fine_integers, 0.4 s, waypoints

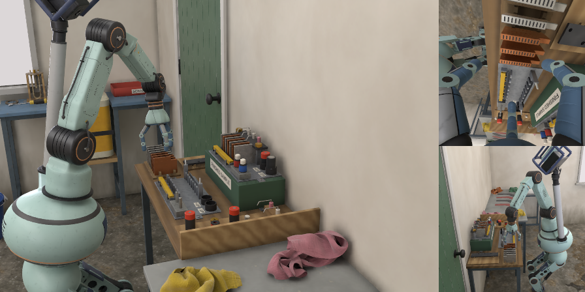R 306 227 127, 2 -21 -98, 93 -36 9, 113, tips 0 -64 147, 56 32 147, -56 32 147. Base. Camera -87 -1645 782, 31 89 -33, 94 -33 -1
30612,22747,12656,24510,16539,-1510,11280,0,-6450,14675,5585,3170,14657,-5572,3246,14662,0,0,0

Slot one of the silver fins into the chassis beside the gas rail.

31422,28575,11593,25125,14583,-2116,11336,0,-6469,14671,5623,3181,14652,-5602,3272,14657,-4,1,0
